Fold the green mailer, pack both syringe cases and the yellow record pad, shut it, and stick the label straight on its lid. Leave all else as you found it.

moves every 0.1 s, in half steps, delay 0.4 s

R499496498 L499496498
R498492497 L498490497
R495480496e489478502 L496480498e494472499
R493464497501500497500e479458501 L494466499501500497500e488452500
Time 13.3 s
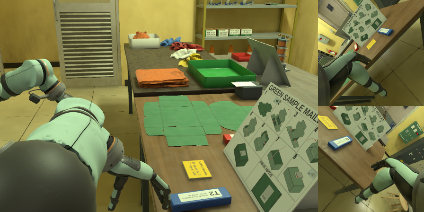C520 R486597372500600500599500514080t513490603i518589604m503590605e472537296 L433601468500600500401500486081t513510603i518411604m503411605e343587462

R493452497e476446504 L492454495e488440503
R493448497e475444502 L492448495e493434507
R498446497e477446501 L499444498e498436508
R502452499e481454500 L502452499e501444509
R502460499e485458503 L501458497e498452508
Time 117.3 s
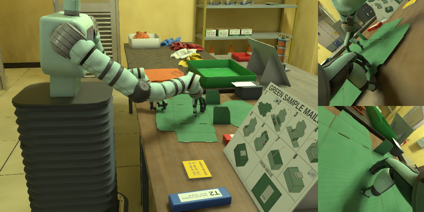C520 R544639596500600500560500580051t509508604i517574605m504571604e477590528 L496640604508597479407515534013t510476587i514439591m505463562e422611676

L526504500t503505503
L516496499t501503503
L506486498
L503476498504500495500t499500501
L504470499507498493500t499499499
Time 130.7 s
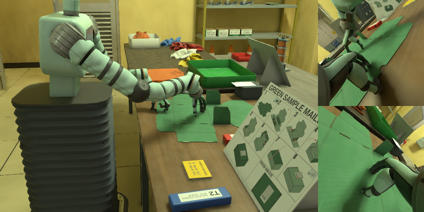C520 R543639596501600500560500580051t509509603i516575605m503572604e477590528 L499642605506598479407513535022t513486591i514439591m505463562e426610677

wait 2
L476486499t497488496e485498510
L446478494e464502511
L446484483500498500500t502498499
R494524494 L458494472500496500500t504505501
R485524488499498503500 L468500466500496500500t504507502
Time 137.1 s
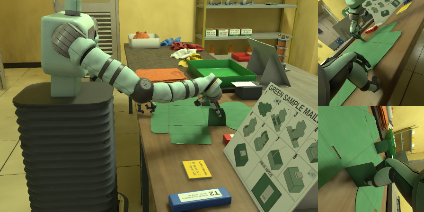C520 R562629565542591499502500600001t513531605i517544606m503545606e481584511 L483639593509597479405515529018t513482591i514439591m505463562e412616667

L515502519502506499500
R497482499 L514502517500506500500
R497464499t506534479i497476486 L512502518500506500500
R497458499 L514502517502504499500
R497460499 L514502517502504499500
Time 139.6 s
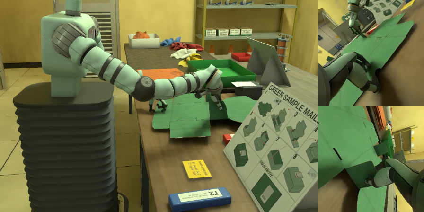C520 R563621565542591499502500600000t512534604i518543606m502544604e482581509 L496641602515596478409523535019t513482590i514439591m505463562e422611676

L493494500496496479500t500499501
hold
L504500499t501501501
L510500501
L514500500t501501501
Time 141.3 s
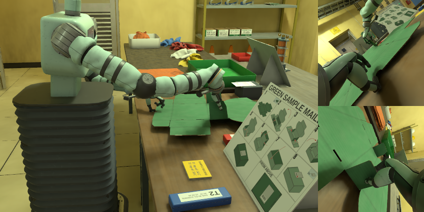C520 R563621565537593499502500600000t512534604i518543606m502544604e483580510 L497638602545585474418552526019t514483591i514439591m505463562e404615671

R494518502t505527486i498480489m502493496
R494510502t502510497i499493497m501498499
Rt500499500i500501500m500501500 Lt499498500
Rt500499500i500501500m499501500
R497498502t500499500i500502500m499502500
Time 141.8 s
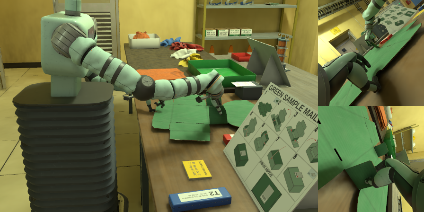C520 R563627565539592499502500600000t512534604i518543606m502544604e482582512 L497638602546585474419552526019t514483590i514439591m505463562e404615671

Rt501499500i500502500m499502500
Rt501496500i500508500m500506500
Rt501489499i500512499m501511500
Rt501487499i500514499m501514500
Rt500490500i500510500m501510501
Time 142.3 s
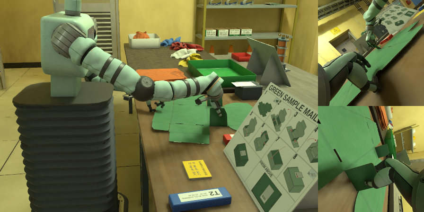C520 R562629565538592499502500600002t511531605i517545606m502546605e482583512 L497638602546585474419552526019t514482590i514439591m505463562e404615671

Rt500495500
Rm501501500
hold
Rm501500500
Lt500499500
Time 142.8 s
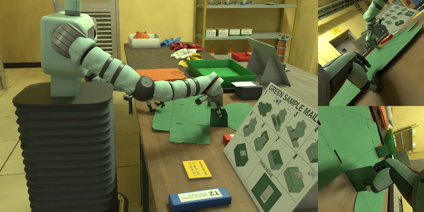C520 R562629565538592499502500600027t513519604i517559605m502560605e482583512 L497638602546585474419552526018t513482590i514439591m505463562e404615671

Lt499500500
Lt500501500
Lt500501500
R497490499
R497460499
R497434502t500498500i500502500m500502500
R487442513502510506500
R479464526505520516500t500498500i500503500m500503500
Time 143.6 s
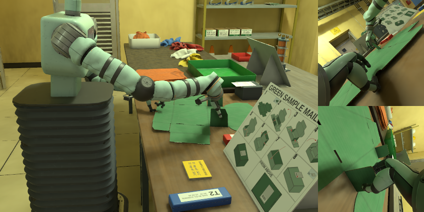C520 R562629565538592499502500600030t512518604i518561605m504561605e482583512 L497638602546585474419552526018t514482590i514439591m505463562e404615671

R467490541507530526500t500495500i500505500m500505500
R459508551509538532500t500498500i500502500m500502500
R456514553509540532500t500493500i500506500m500506500
R455518551509540532500t500498500i500502500m500502500
R458528549509540525500t500494500i500506500m500506500
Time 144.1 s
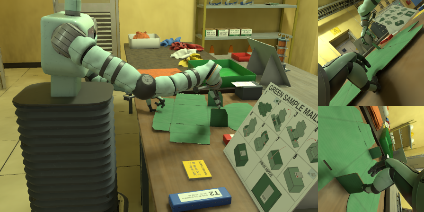C520 R560617568533594498510499599034t512516604i518563605m504563605e483580509 L497638602546585474419552526018t514482590i514439591m505463562e405615671

R461540547506538517500
R466554546504536509500
R472558542501532502500
R482546524500520500500
R492530505
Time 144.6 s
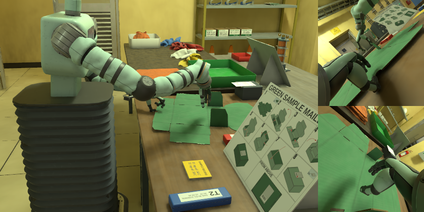C520 R548622581506600498543499590044t512511604i518568606m504568605e481584514 L497638602546585474419552526018t514482590i514439591m505463562e405615671

R497522499
R499522498
R499522498
R499524498
R498524497 L500500500t500501500
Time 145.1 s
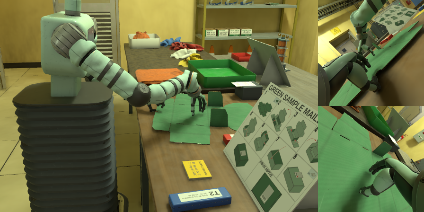C520 R541636590499600500566500575052t512507604i518572606m504572605e477591519 L497638602546585474419552526018t514482590i514439591m505463562e405615671

R498524497t501501501i500502500
Lt501502500
Ri501502500m500502501
hold
Rt502501500
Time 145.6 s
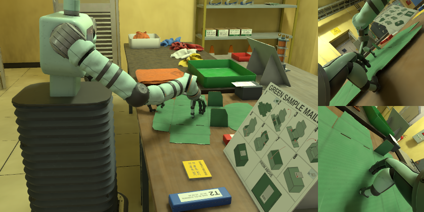C520 R541639591500600501566499575052t512506604i517571605m503571605e476591521 L497638602546585474419552526018t513482591i514439591m505463562e405615670

hold
Ri501503500m500503501 L505502504503504508500t501502500
L509504506506510517500
L511504510509512521500
L512502511510512520500t499502500
Rt502501501 L511500510508508516500
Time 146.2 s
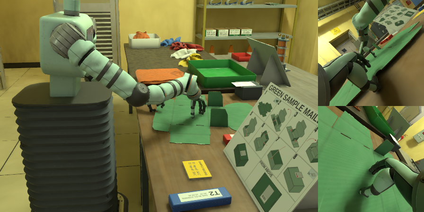C520 R541639591500600500566500575052t512506604i518571605m503571605e476591521 L497638602546585474419552526018t514482591i514439591m505463562e405615671

Rm500503502 L510498508506504513500t498500499
Rt502502501i501503501 L510498508505502511500t498498499
Rm500504502 L511498510505502511500t497497499
L512492507504504514500e540480517
L513486501504506517500t496496499
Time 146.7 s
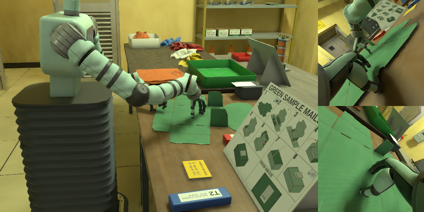C520 R541639591500600500566500575052t512506604i518571605m504571605e476591521 L498640604529593477414536537021t516485591i514439591m505463562e418610679

Rt501503500i499500500m500499500 L514484500505506518500t495496498
Rt501509500i499495500m500497500 L514482500504506517500t495495498
Rt501515498i499491499m500495499 L519474500506504506500t495494497
Rm501494499 L521468499508502495500t496494497
Rt502513499m501496500 L515476497506500494500t496493496
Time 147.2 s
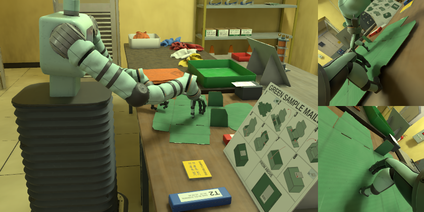C520 R541639591500600500566500575052t512507605i518573606m503572605e476591521 L499639605517597480412524541022t516486592i514439591m505463562e427606682

Rt502507500m501500500 L508488497503500498500t498493497
Rt502504500i501494500m500502500 Lt498493497
Rt502502500i501496500m500503500 Lt499494497
Rt502501501m500503501
Rt502500501i501498501 Lt500494498
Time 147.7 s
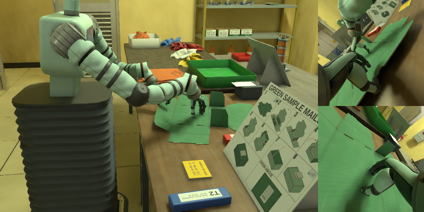C520 R541639591500600500566500575046t511511604i516573605m504567604e476591521 L502633605513598485412519544021t513484591i514439591m505463562e434603682

Rt502499501
Ri501499500m500503500 L511496498
R498526497t502498500 L522482497506504494500t500495499
R498528497 L536468496510506489500t500495499
R499528496 L546468494507504493500
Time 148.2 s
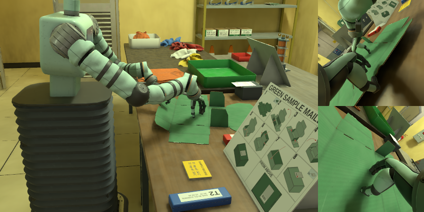C520 R541639591500600500566500575047t511510604i517572605m504569605e477591521 L501633605513598486412518544018t512482589i514439591m505463562e434603682

L551476493503500498500
Rt502497501i501499501m500501501 L556486495502494499500
L559492495500490500500t499496500
L556494495500488500500t499497501
L554498496500488500500
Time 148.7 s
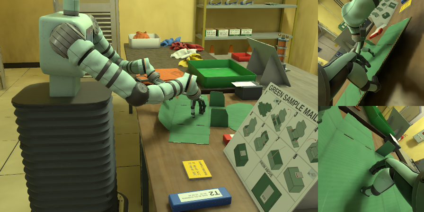C520 R541639591500600500566500575048t511510604i517572605m504570604e477591521 L507627605518598490415521548018t515482589i514439591m505463562e440601682

L556504495500486500500
L556508495502486499500
L550514496502488499500t499498500
L543520496499490498500t499498500
L535520499499490498500t499498499
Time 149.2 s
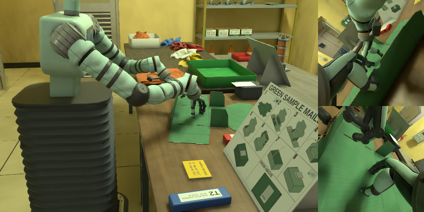C520 R542639591500600501566500575048t511509604i517571605m504570605e477591521 L519624604519598492411521541017t514481590i514439591m505463562e449600675

L526518500500492500500
L521518499500494500500
L519520500500496500500t498496499
L517518501t498495499
hold
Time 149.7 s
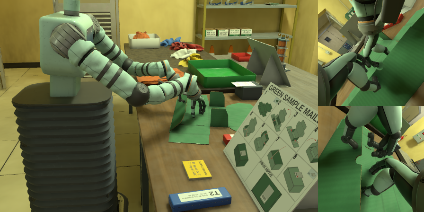C520 R542639591500600501566499575048t511510604i517571605m504570605e477591521 L533629603520598494407521529019t515483591i514439591m505463562e454600667

hold
Lt498494500
hold
Lt497493500i500499500
hold
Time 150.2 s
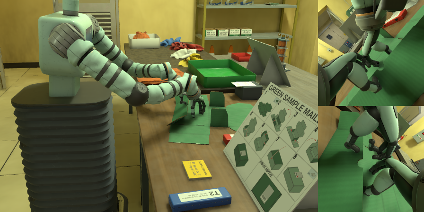C520 R541639591500600500566500575048t510511604i517572605m504571605e476591521 L535631602520598495406520526020t515484590i514439591m505463562e454601665

hold
L480484506500510500500t497492500e491494530
L447460513500520500500e479490556
L428458514500524500500e470490560
L423464517500522500500t500498500e465490561
L448464545498524497500t501501500
L483466576496528493500t501502500i500501500
L497472590494536494500t501504500
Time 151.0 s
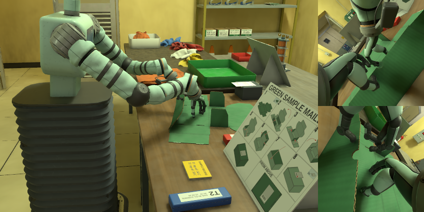C520 R542639591500600501566500575048t512509604i517570605m504570605e477591521 L527625604520598493409521535015t512478590i514438592m505463562e452600671

L500476591492542495500t501504500
R497526495 L499480587491546494500
R497522495 L501482583490546492500e477412560
R497518495 L504484557493530493500t500501500
R497514495 L501490521496512498500
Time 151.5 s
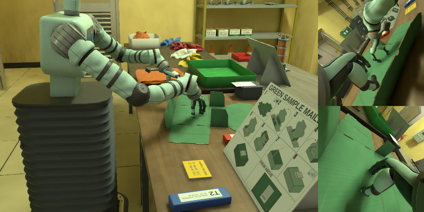C520 R542639591500600501566500575048t511509604i517571605m504570605e477591521 L518617621522596484423527558016t513480590i514439591m505463562e443589693

hold
hold
L499498498
hold
hold
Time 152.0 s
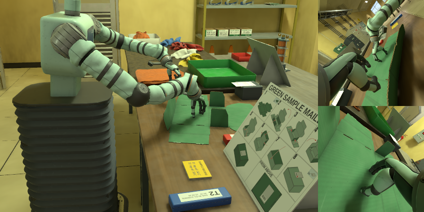C520 R542639591500600501566500575048t511509604i517570605m504570605e476591520 L518613636521594473443534574018t514482590i514439591m505463562e438571707

hold
L501498497
L502498496
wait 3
Lt500501502i500498503m500501502
Lt501507509i500490510m499499515
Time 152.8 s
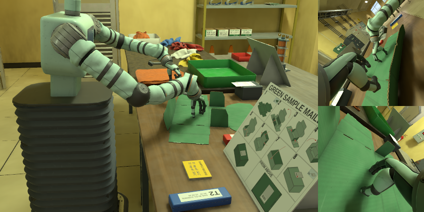C520 R542639591500600501566500575048t511509604i517570605m504570605e476591520 L519613635521594473443534574018t514482590i514439591m505463562e438571707

Lt500518513i501480513m498482534
Lt501525510i502478509m498462538
Lt499522505i504483503m499454528
Lm500462511
Li502496499
Li501499500m500490500
Lm500496500
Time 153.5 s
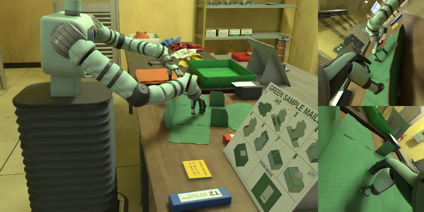C520 R542639591500600501566500575048t511509604i517570605m504570605e476591520 L519613635521594473443534574061t514502604i515417605m503441600e438571707

hold
L499500498t500498501i500501501m500502500
L504520499
L514544503t500496501i500501500m500501499
L518554505t500498501i500503501
R497514495 L519554507t500488503i500509502m500503500
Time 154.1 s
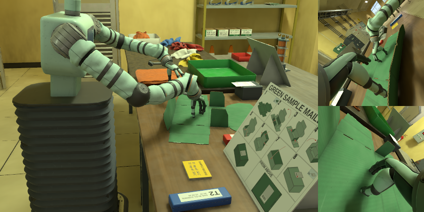C520 R542639591500600501566500575048t511509604i517570605m504570605e476591520 L519613635521594473443534574081t513510603i518411604m503411606e438571707

L539542498t498470507i500517503m500508501
L563516487t498459507i500521502m500511501
L563492476t500466500i500519499m500511500
L552486459t500511497i500491497m500500499
L536488445t499516497i500490498m500503499
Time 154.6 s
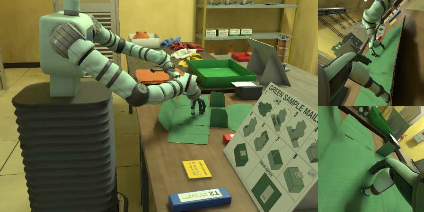C520 R541639591500600500566500575048t511509604i517571606m504571605e476591520 L522625637520595474442533575081t514511603i517419606m503414605e440577703

L518492436t499502498i500502499m500512500
L497494433t500495498i500509499
L479496435t500504499i500499499m500501500
L461500444t500504500i500498500m500500499
L449506452t500501500i500499500m500499500
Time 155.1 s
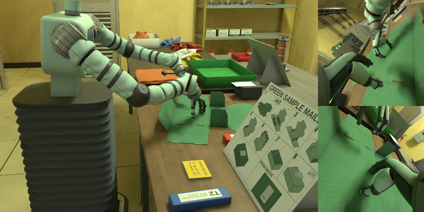C520 R542639591500600501566500575049t512508604i518570605m504570605e476591520 L536624628520594473443534575054t513491606i518427606m504422605e452581693

L444510465m500502500
L446510476
L462506486
hold
hold
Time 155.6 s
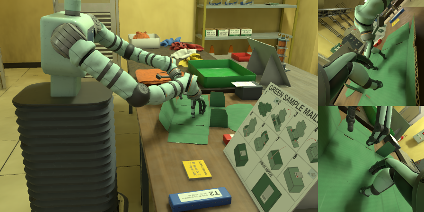C520 R542639591500600501566500575049t512508604i517570605m504571605e476591520 L527625611521594473443534574047t513491605i518432605m504431605e453583690

hold
L541492519
L577484541
L573486565
L550486580
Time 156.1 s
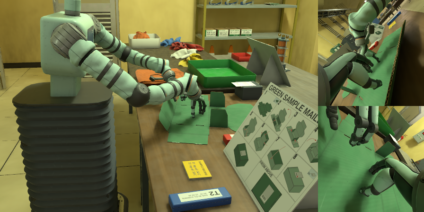C520 R542639591500600501566500575049t512508604i517570605m504571605e476591520 L521626609521594473443534574044t513489605i517433605m504432605e449587691

L513462561
R495506496 L480438532500498500500
R495474496 L465432508497494502500
R497438495500502500500i500501500m500501500 L460444493494486506500
R498426489506510501500 L458472480490474514500t500496500i500503500m500502500
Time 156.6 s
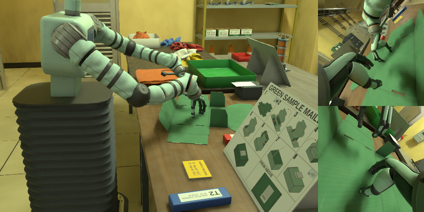C520 R542639591500600501566500575049t512508604i518570605m504570605e476591520 L536623624521594473442534574044t513489605i517433605m504432605e454579692

R494436483514518503500t500501500i500499500m500498500 L456500469483462518500t500499500i500501500m500501500e478530500
R491454472522530505500t501505500i500498500 L458512465481458519500t500495500i500503500m500502500e470562486
R489470464528540506500t500502500i500499500 L461514466480456520500t500499500i500501500
R488478463529544508500t500506500i500497500m500498500 L461514466480456520500t500501500i501500500
R488480463530544509500t501514498i500490499m500494499 L459514467481456522500t500501500i500499500
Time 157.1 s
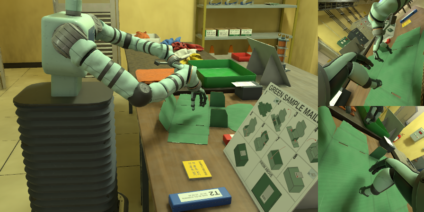C520 R541627589499600504570498571051t512508605i517571606m504572605e477590517 L526611624519594470429534562042t513488605i517434605m504433605e449570701

R489478464532544508500t500501500i500500499m500499500 L460514468483454521500
R489480464530544506500t500509498i500494499m500495499 L463514472483458518500
R488480463530544506500t499495500i500501500m500499500 L475508480489474512500
R487480465530544506500t500498500i500498500m500498500
R488480467529544508500t500499501m500501501
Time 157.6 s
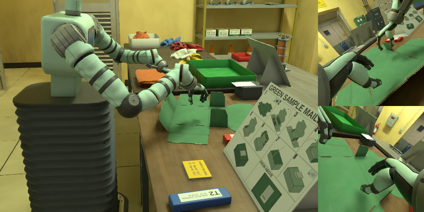C520 R539619581500595531592488537035t513517604i517564605m504567605e469596507 L515615615515591460405525521040t513487605i518434605m504434605e440589695

R484482465527540509500t501506500i500497500m500499500
R462488460522526505500t500501500i500500501m499500500
R440496451515510505500t500498500m500498500
R429500446512502504500i500501500
R426502445509498503500
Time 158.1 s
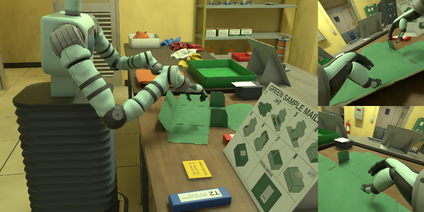C520 R536614573510584553599490497036t513516604i517564605m504565605e456606505 L511616612515589457402518503040t513487605i518434605m504434605e435599688

R425504444509494503500
R424504445509494503500
R424504445509496503500
R430504450509496503500
R455502472e451488472
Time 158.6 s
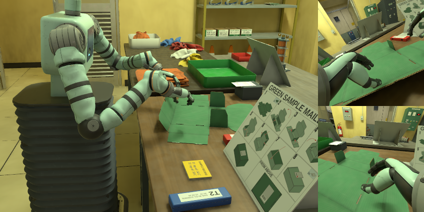C520 R519612558513575565599496484035t513516604i517563605m504563605e437612496 L511616612515589457402518504040t513487605i518434605m504434605e435598688

R485498491e486498493
Re502500499
hold
hold
R497498499500498500500
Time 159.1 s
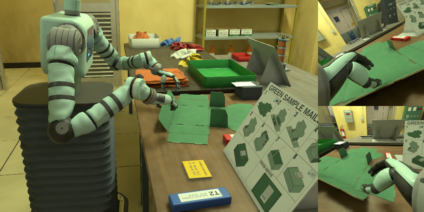C520 R503613547510571570599499486035t513516604i517563605m504563605e417609482 L511616612515589457402518504040t513487605i518434605m504434605e435599688

L496494501
L494494502
R498498501
L498498501
hold
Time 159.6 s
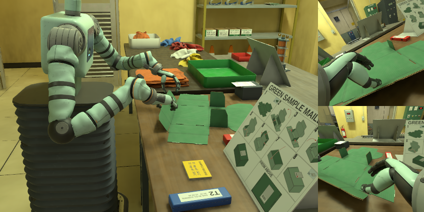C520 R503613547509571570599500487035t513516604i517563605m504563605e417609482 L511616612515589457402518504040t513487605i518434605m504434605e435599688

hold
L482514502500502500500t500498500i500501500m500501500
L468534506500504500500t500492499i500505500m500503500
L477544505t500495500m500505500
L494546502t500496500i500505500m500505500
L509538499t500497500i500505500m500505500
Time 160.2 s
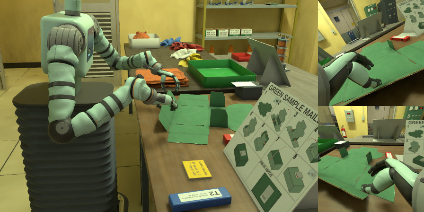C520 R503613547509571570599500487035t513516604i517563605m504563605e417609482 L510617612515589457402518504040t513487605i518434605m504434605e435598688

L515524497t500496500i500505500m500505500
L509510499i500505500m500505500
L502500499t500496500i500505500m500505500
Lt500496500i500505500m500505500
Lt500496500i500505500m500505500
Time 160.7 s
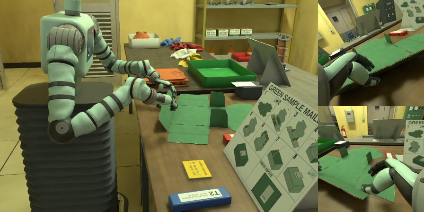C520 R503613547509571570599500487035t513516604i517563605m504563605e417609482 L508628613514589456402518506027t513480604i517441605m504441605e429602688

Lt500496500i500505500m500505500
Lt500496500i500505500m500505500
Lt500496500i500505500m500505500
Lt499496500i500505500m500506500
Lt499495500i500506500m500506500
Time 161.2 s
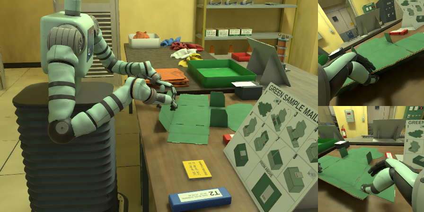C520 R503613547509571570599500487035t513516604i517563605m504563605e417609482 L509629612514589457402518505014t513475604i517449605m504448605e429602687

Lt500495498i500505498m500503498
Lt502481492i499512494m500507495
Lt505470484i499518489m501512493
Lt505468481i499519488m501513492
Li499519489m500514493
